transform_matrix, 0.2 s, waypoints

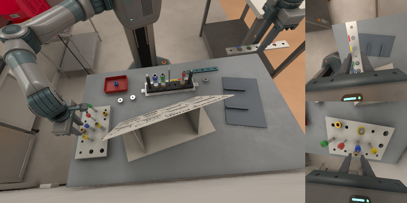R 688 -483 70, -5 -19 -98, 97 -25 0, 36. L 671 358 207, -1 0 -100, 97 -25 -1, 36. Camera 992 -161 659, -47 6 -88, 32 94 -10
right matrix: 0.245 0.969 -0.046 0.688 0.951 -0.249 -0.185 -0.483 -0.191 0.001 -0.982 0.070; gripper: 0.036
left matrix: 0.249 0.969 -0.005 0.671 0.969 -0.249 0.004 0.358 0.002 -0.006 -1.000 0.207; gripper: 0.036

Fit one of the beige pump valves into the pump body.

right matrix: 0.245 0.968 -0.049 0.688 0.951 -0.250 -0.184 -0.483 -0.191 -0.001 -0.982 0.047
left matrix: 0.241 0.971 0.002 0.671 0.971 -0.241 0.004 0.358 0.004 0.001 -1.000 0.207; gripper: 0.000
